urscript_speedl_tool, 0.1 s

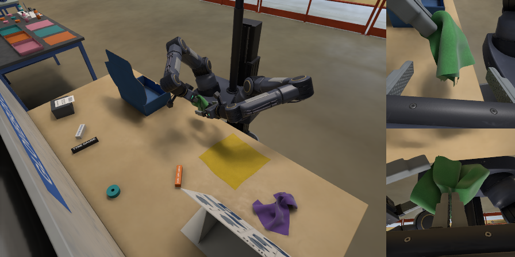R -34 690 917, 45 77 45, -70 0 71, 3. L 21 740 907, -54 42 73, 81 0 59, 108. Base. Camera 1675, -4 70 71, 100 6 0

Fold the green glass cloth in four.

speedl(in_tool([0.000, 0.000, 0.000, 0.00, 0.00, 0.00]), a=5) # right
rq_move(255) # right
speedl(in_tool([0.018, -0.006, 0.015, 0.25, 0.01, -0.12]), a=5) # left
rq_move(5) # left
set_base([0.000, 0.000, 0.00])
